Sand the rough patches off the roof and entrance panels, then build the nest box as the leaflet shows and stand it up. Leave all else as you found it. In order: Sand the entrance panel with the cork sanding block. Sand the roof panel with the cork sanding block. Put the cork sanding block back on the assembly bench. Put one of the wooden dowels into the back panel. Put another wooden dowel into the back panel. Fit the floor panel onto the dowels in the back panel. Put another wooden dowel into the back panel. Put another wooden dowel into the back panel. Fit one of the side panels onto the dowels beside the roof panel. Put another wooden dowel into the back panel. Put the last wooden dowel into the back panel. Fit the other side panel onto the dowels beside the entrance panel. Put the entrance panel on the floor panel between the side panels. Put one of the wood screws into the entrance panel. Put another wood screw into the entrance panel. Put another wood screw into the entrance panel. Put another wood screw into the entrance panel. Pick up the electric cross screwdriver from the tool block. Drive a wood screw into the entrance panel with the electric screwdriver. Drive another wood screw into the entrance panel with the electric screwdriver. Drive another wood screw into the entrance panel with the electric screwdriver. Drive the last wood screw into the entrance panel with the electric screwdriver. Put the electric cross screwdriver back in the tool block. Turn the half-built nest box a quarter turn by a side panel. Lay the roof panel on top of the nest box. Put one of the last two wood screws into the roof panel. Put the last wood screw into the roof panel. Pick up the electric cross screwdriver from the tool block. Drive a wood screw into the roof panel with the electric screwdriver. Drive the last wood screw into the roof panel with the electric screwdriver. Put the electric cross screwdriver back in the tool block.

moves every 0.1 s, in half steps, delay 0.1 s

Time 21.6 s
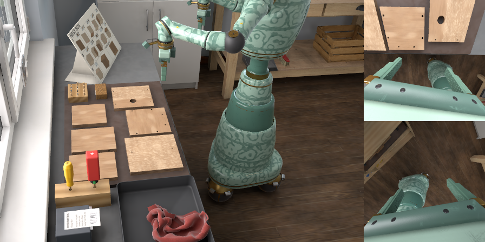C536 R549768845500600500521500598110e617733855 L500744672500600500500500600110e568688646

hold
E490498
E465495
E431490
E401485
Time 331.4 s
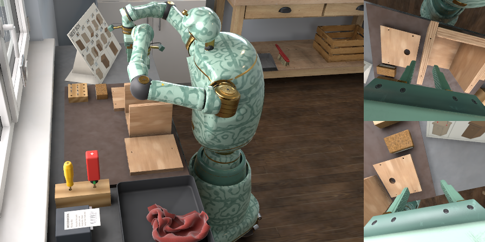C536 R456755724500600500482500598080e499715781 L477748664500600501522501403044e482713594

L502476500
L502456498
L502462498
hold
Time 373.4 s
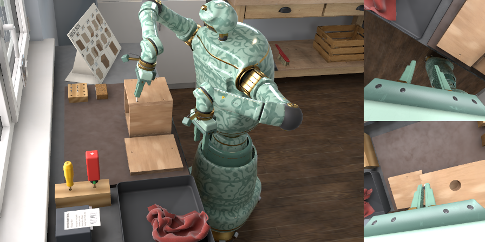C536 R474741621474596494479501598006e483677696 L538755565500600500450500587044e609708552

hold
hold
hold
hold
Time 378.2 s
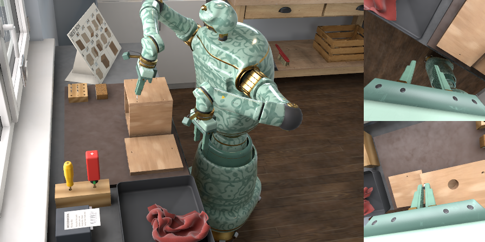C536 R475740621474596494478500597006e484675697 L539755566500600500450500587044e609708552

hold
hold
R500506500502502497500
R499514497503502495500
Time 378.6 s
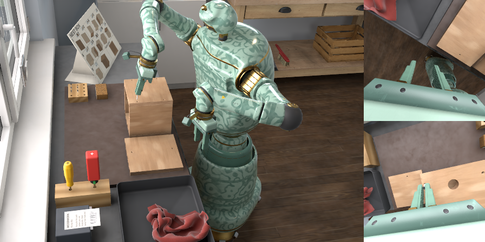C536 R475740621474596494478500598006e484676696 L539755566500600500450500587044e609708552

R499514497503502495500
R498508499
hold
R499504502
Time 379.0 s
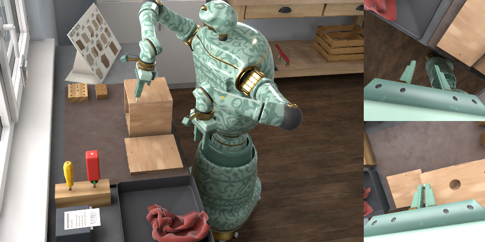C536 R474742621477597496479499598006e483677695 L539755566500600500450500587044e609708552

R500506500
R500508500
R502510501
R502510501500500500500
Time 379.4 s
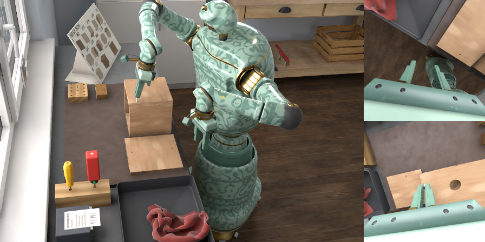C536 R474742621476597495479499598006e483677695 L539755566500600500450500587044e609708552

hold
R500510500
hold
R500508500
R500494500
R500480500
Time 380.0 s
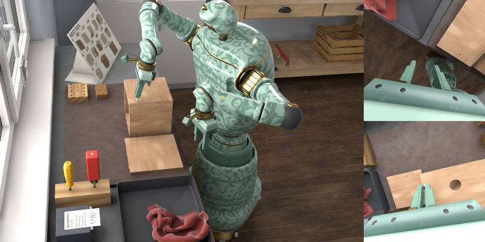C536 R474742621476597496479499598006e483677695 L539755566500600500450500587044e609708552

R502478501
hold
hold
hold
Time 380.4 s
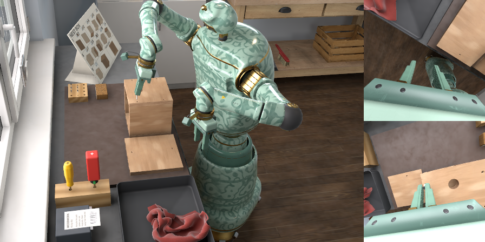C536 R475740621476597496479499598006e484676695 L539755566500600500450500587044e609708552

hold
hold
R503500502
R505504503
R503506502
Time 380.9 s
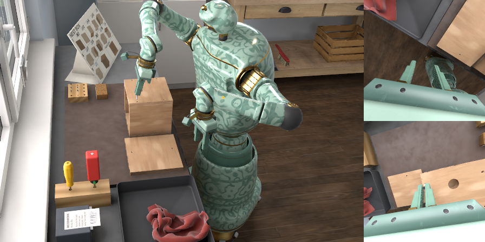C536 R475740621476597496479499598006e484676695 L539755566500600500450500587044e609708552

R501506503
R501504503
R502502501
hold
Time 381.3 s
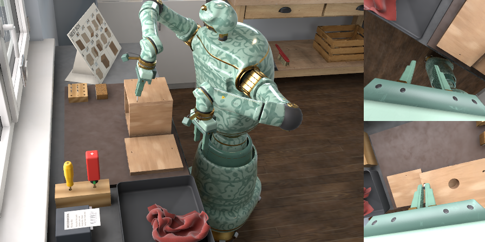C536 R475741621476597496479499598006e484677695 L538755566500600500450500587044e609708552

hold
R500502500
R500506500
R500510500
R502512501
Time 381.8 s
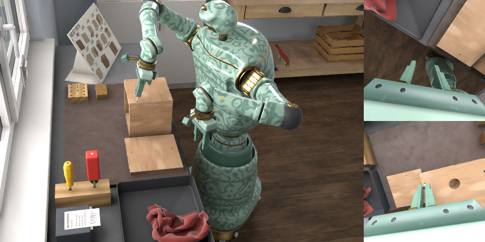C536 R475742621476597496479499598006e483677695 L539755566500600500450500587044e609708552

hold
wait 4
R499498502
hold
hold
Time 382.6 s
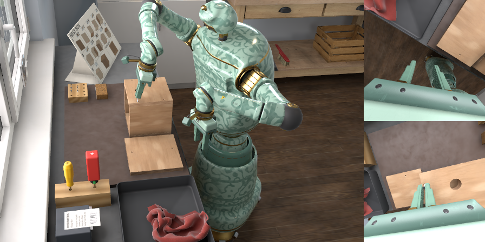C536 R475743621476597496479499598006e483677695 L539755566500600500450500587044e609708552

R500500500
hold
hold
R500508500
R500516500
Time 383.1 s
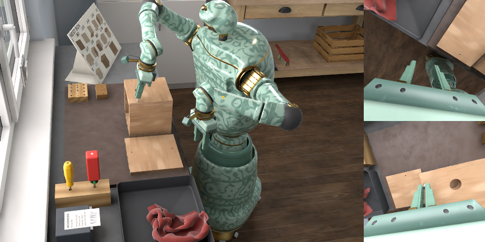C536 R475744621476597496479499598006e483678695 L539755566500600500450500587044e609708552

R500514500
hold
R502500501
hold
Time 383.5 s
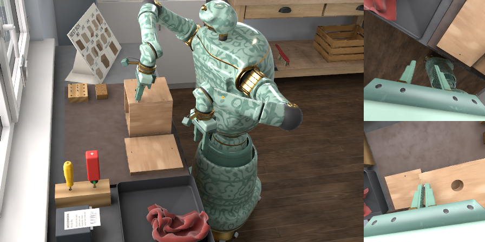C536 R475746621476597496479499598006e482679695 L539755566500600500450500587044e609708552

hold
R502498501500500500514
hold
hold
R499500502
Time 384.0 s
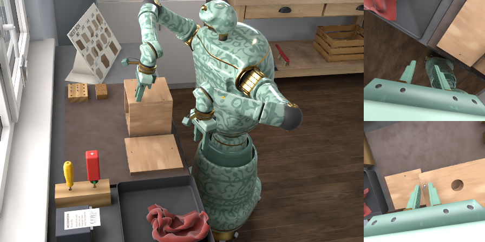C536 R475746621476597496479499598020e483678695 L539755566500600500450500587044e609708552

hold
hold
hold
R502490501
R502484501
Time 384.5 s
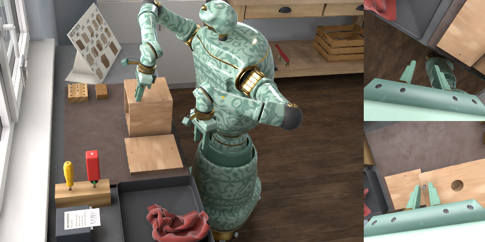C536 R475746621476597496479499598020e483678695 L539755566500600500450500587044e609708552

R502480501
R497480505
R478474522
R454476542
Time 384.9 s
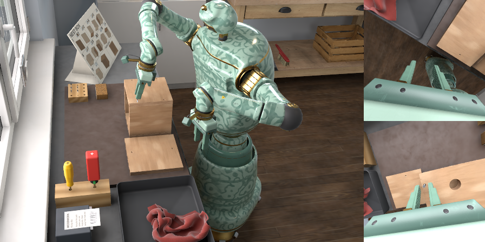C536 R474742622476597496479499598020e482677697 L539755565500600500450500587044e609708552

R430500563499500502500
R416530575
R411546580
R411548580
